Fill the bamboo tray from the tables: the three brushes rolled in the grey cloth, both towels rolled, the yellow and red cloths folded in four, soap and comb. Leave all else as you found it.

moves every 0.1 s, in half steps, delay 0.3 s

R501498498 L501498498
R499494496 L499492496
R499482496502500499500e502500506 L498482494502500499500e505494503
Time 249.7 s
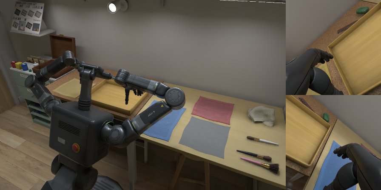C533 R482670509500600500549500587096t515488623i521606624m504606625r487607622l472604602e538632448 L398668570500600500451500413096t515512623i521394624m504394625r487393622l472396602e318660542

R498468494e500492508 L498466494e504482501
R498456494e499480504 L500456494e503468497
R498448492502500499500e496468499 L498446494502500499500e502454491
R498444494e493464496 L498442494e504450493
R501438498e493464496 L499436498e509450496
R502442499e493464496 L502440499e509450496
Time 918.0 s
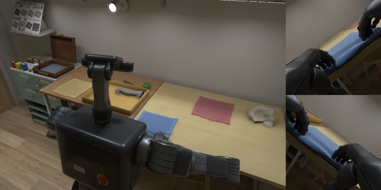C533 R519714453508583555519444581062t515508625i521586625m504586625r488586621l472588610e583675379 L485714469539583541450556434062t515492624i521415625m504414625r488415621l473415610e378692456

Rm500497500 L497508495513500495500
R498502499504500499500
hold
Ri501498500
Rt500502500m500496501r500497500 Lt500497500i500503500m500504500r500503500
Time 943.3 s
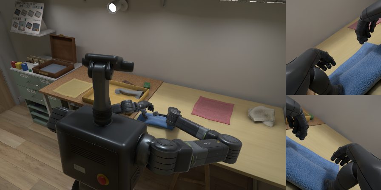C533 R541702496496592539526464589050t515514624i521579625m504579625r487580621l472582610e586659393 L509702509533592521446537424050t515486625i521421625m504421625r488420621l473418609e403685474

R486480477480500509500l500506498 L486480479480500509500i500492500
R486482477480500509500 L486482479480500509500
R486482477480500509500 L486482479480500509500
R486482477480500509500 L488482478480502509500
R488482476480500509500 L489480480480502509500
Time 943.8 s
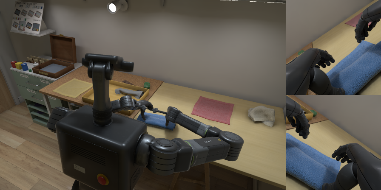C533 R538699491490596527528477593074t515502624i521592625m504592625r487592621l473591608e587653395 L507699505527596509445523420074t515498625i521409625m503408625r488408621l473409608e404681477

R488482476480498509500 L487482481480500509500
R486482479482500509500 L487484481482500509500e508480514
R491488488487500505500e500480508 L492488486487500505500
R495494495e500488506 L496494493495500503500
hold
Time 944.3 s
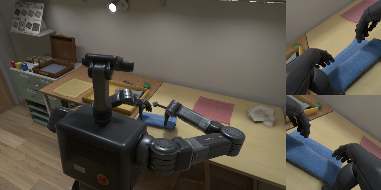C533 R534695485481598510529496596075t515502624i521592625m504592625r487592621l473591608e588649396 L503695499519598492443504418076t515499625i521408625m503408625r488407621l473409608e406677480

hold
R499498498
R499502498503500497500t500507500i500495500m500494500r500494500l500494501 L498502499504500499500t500495500i500506500m501506500r500506500l500509501
R498512501511500493500t500513500i500489500m500489500r500488500l500494501 L496512499511500495500t500490500i500512500m501511500r500511500
R499520502516500492500t500513500i500488500m500488500r500488500l500496500 L493520498517500494500t500489500i500513500m500512500r500512500
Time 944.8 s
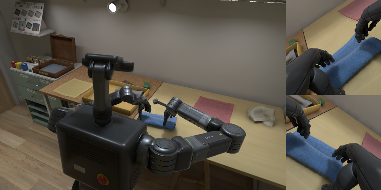C533 R533694484480598506529500596075t515502624i521592625m504592625r487592621l473591608e588647397 L503694498517598488443500418076t515499625i521408625m503408625r488407621l473409608e406676481

R499522502518500489500t500505500i500498500m500499500r500496500l499499499 L493522498521500493500t500490500i500505500m500505500r500505500l500503500
R499522502518500489500t501518498i499492499m500496499r500497500l499498498 L495522495521500493500t500497500i500503500m500504500r500504500
R497522503518500489500t500501500i500497500m500497500l499504498 L495522497519500493500t500497500
R497522503516500492500t501511499i500492499m500494499l499499498 L495522497517500494500i500503500m500502500
R498518501515500494500t499493501i500501500m500498500l500500499 L495520497513500495500t501489499i500507500m500503500
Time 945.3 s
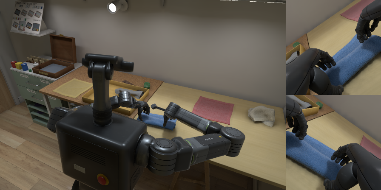C533 R534698485486598516528489595054t515514624i521582626m504583626r487581621l473582611e588650395 L502698498521598499444512418052t515487625i521420625m504419625r488419621l473418609e403679479

R499518498511500495500i500501500 L497516497511500495500t500498500i500501500m500501500
R499516496509500496500 L497514497509500496500t500501500i500499500
R497514497509500496500t500497500 L499516496509500496500i500496500m500499500
R497516497509500496500 L497518497509500496500i500498500
R499516496509500496500 L497516497509500496500
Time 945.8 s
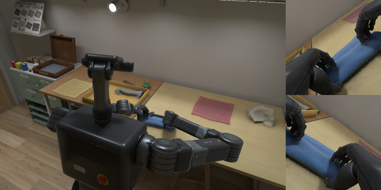C533 R534704486492596527527476593046t515517624i521578625m504578625r487579622l473581609e587657393 L501703498526596511444524421042t515481624i521425625m504422625r488421621l473419609e398683474

R499516496509500496500 L497516497509500496500
R499510496507500496500 L499512496507500496500
hold
R499502498
hold
